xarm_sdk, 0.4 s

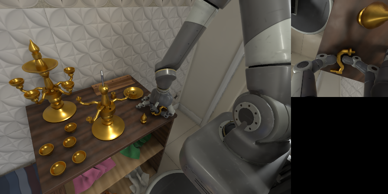R 427 -30 8, 5 -11 -99, 91 40 0, 14, tips 0 -20 157, 30 125 157, 0 17 160, -30 125 157. Base. Camera 57 399 571, 59 -50 -63, -59 -80 8
arm.set_servo_cartesian([427.2, -30.1, 7.5, 180.0, 7.1, 113.8])
arm.set_gripper_position(78)
arm.move_thumb(0.0, -20.0, 157.5)
arm.move_index(30.3, 124.7, 156.9)
arm.move_middle(0.0, 17.2, 160.0)
arm.move_ring(-30.3, 124.5, 156.9)
base.move(0.0, 0.0, 0.0)

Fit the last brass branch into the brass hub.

arm.set_gripper_position(12)
arm.move_thumb(0.0, -14.8, 157.8)
arm.move_index(30.3, 124.3, 157.3)
arm.move_middle(0.0, 9.4, 160.0)
arm.move_ring(-30.3, 124.8, 156.7)
base.move(0.1, 0.0, 0.0)
